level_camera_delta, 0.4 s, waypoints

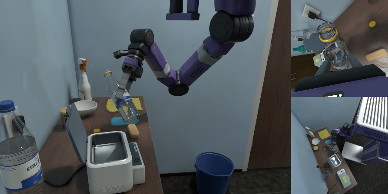R -94 293 771, -31 77 -56, 2 59 80, 60. Camera 501, 0 35 94, 100 1 0

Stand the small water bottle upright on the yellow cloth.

R475521594517508511494
